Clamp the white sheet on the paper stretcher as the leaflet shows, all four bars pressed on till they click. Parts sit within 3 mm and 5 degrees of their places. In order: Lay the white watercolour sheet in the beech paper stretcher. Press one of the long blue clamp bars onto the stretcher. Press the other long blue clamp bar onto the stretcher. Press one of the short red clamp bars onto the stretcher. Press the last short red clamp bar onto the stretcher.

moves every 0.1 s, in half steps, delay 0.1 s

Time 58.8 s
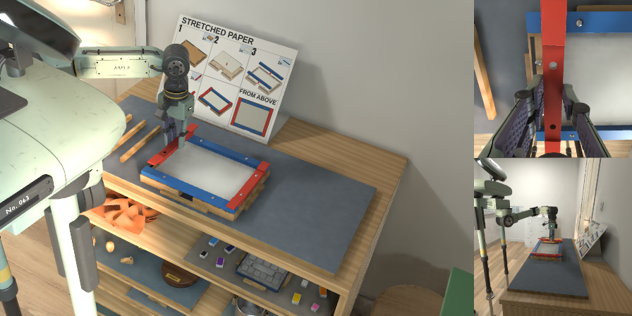C539 R473722539501600500588499453023e386668523

R486516506500498502500
hold
hold
hold
R502502500502500498500
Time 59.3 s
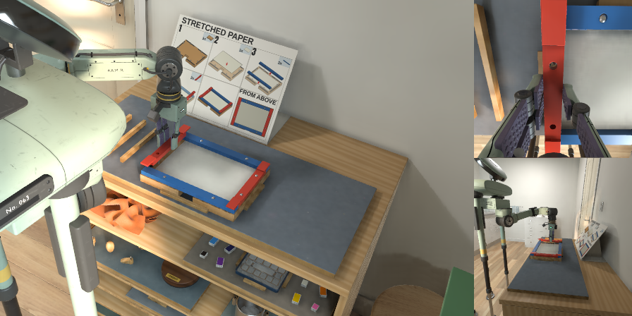C539 R470725540500600500589500454023e382669521

R504506498
R502506498502500498500
R502506500502500498500
R500506500
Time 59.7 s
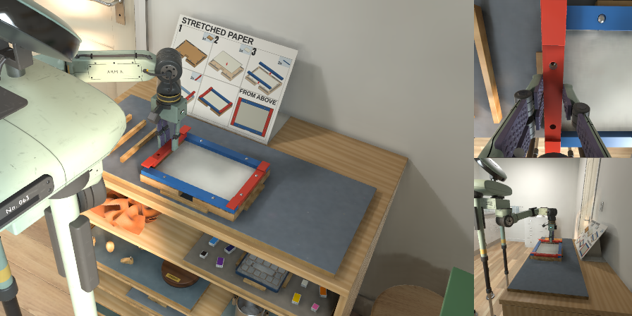C539 R471726540501600501589500454023e382670520

hold
R498502500
R498502498
R498504498
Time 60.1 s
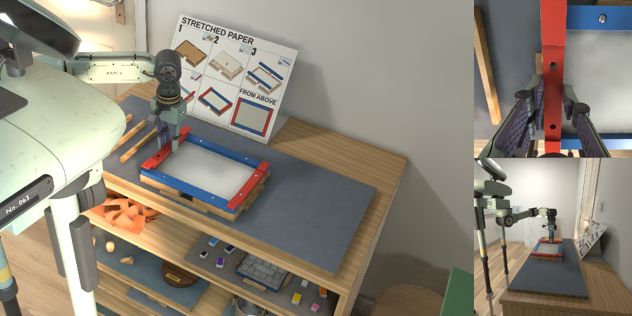C539 R471727540501600502589500454023e382671520

R500504500500500502500
R500506500498500502500
R502508500496500502500
R502510502496500502500
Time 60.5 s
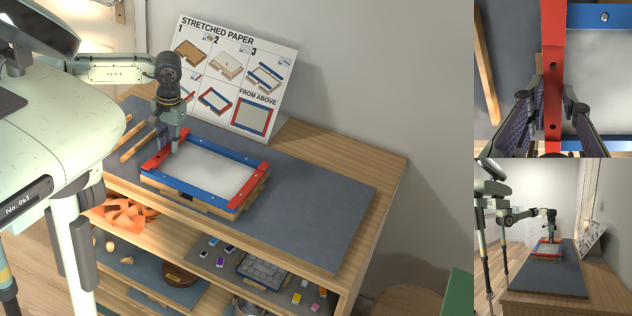C539 R471728540501600502589500454023e382671521

R500512502
R500510500
R500508500
hold
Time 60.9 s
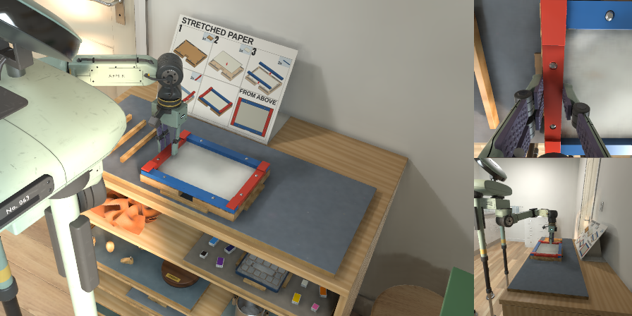C539 R471730540500600500589500454023e382672521

hold
R500512500
R500518500
R500524500
R500528500
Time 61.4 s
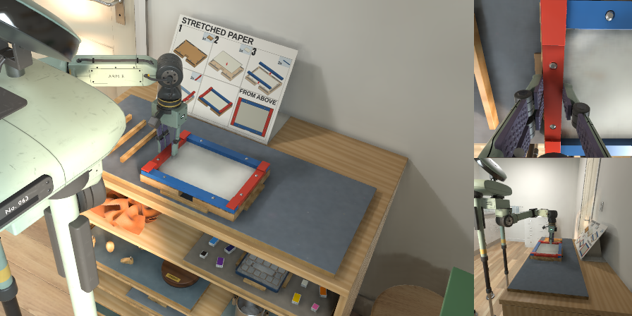C539 R471730540500600500589500454023e383672521

hold
hold
R502518500
R502508500
R502502500
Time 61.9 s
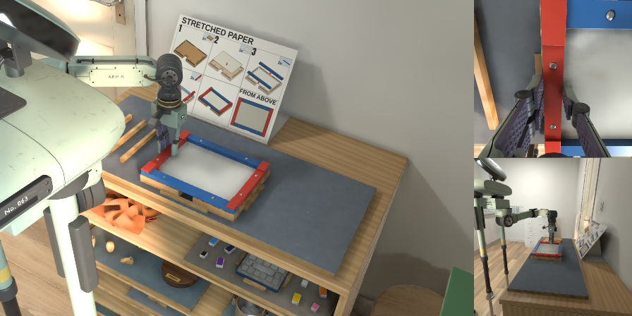C539 R471730540500600500589500454023e382673521

R500496500
R502494500
hold
hold
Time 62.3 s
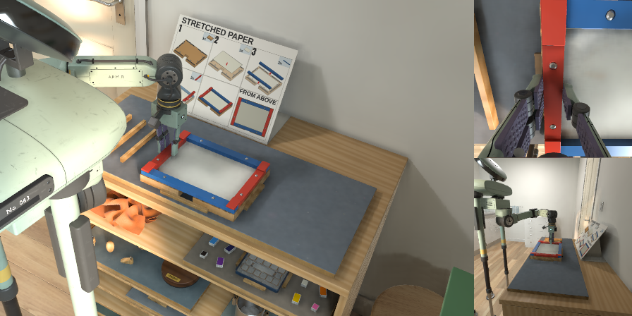C539 R471730540500600500589500454023e382673521

R502496500500500500527
hold
hold
hold
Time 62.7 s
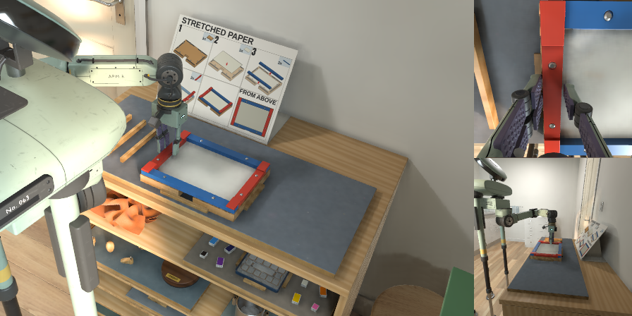C539 R471730540500600500589500453031e382673521

hold
R498500500
hold
hold
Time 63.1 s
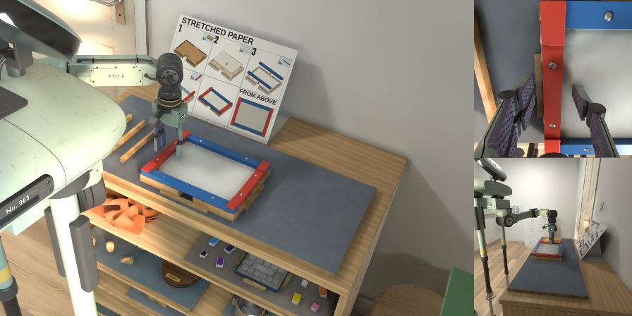C539 R471730540500600500589500454050e382672521

R500492500500500500540
R500476500500500500540e504484498
R498452494500500500540e498468492
R492428482500500500540
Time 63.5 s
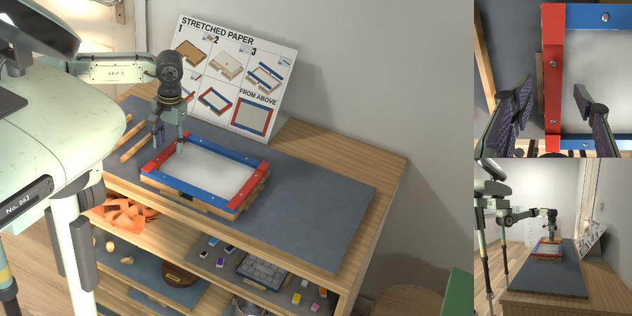C539 R471726540500600500589500453058e382671521

R483422458500500500540
R470432431500500500540
R462448417498500500540e461472461
R460454411498500500532
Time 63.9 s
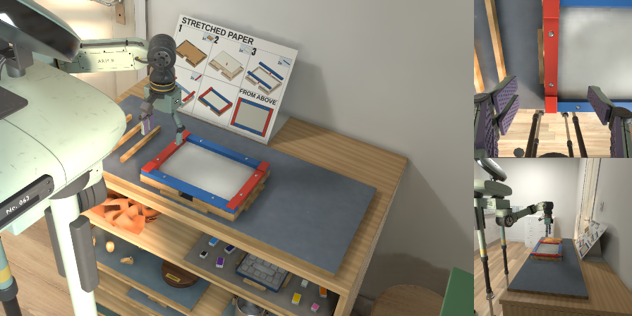C539 R466712530500600501589500454092e379664517

R466464423
R475476445
R487486470
hold
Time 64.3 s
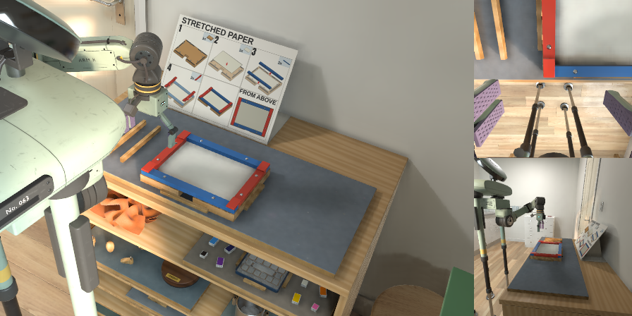C539 R460705516500600501589500454120e372660509

hold
hold
hold
hold
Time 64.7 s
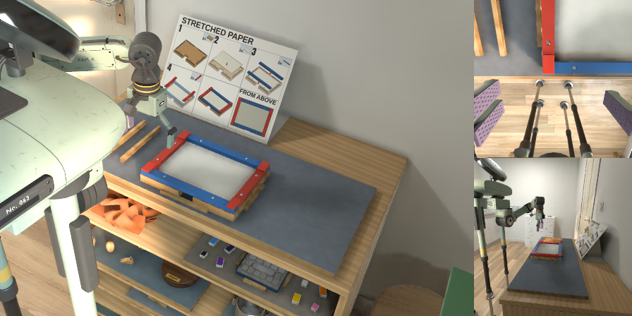C539 R460704515500600500589500454120e371660509

hold
hold
hold
hold
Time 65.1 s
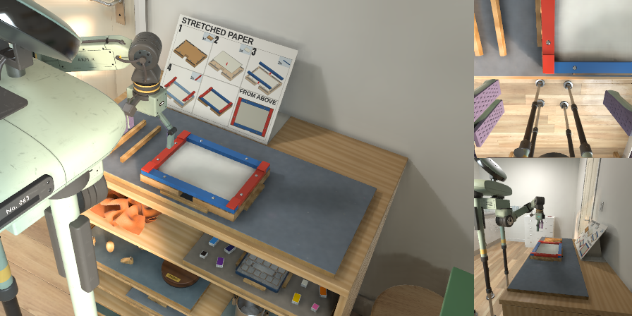C539 R460704515500600500589500454120e371660509

hold
hold
hold
hold
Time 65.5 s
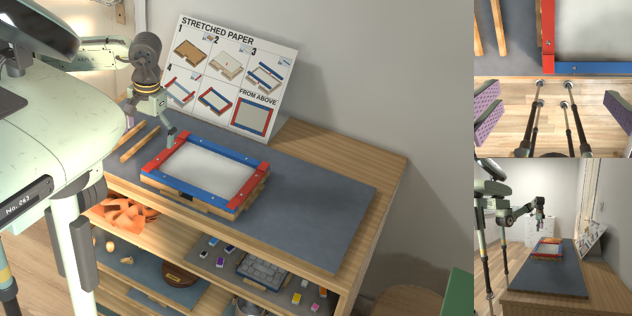C539 R460704515500600500589500454120e371660509

done
